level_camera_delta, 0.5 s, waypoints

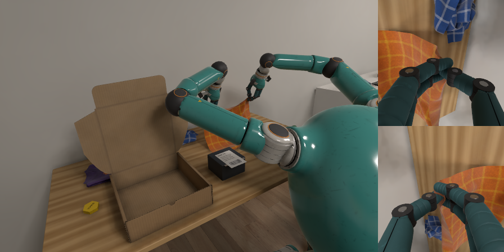R 314 357 1172, -22 88 42, 42 47 -78, 0, tips 0 -4 145, 12 -2 146, -12 4 147. L 64 358 1039, -22 88 41, -41 -47 78, 0, tips 0 4 142, 12 8 141, -12 -1 145. Base. Camera 1362, -3 39 92, 100 9 0

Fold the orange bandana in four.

R489523521500500500500t500526482i500481488m500477486 L488523521500500500500t500482489i500508494m500518489
